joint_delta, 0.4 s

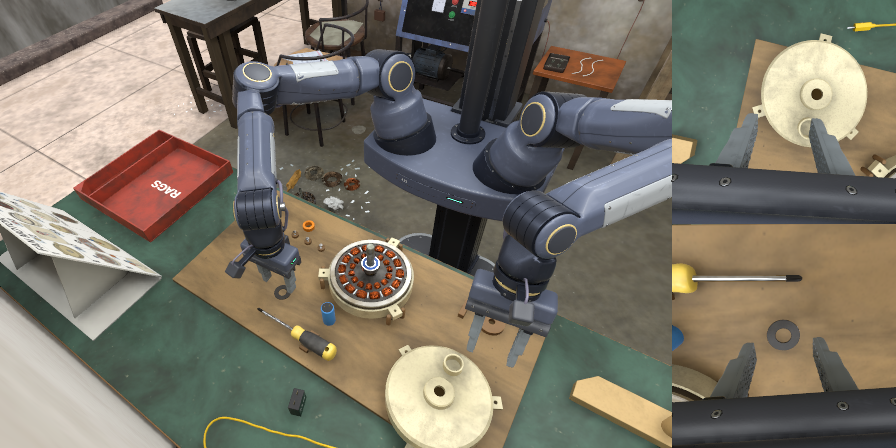R joints 23 69 57 71 106 -80 36, 590 -161 919, 0 0 -100, 8 -100 0, 54. L joints 44 46 68 92 104 -69 47, 569 274 1046, 34 5 -94, 14 -99 0, 49. Torso joints 576. Base. Camera 917 270 1673, -52 -41 -75, -56 83 -7

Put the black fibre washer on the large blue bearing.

R504524483500484526504500 B500500500
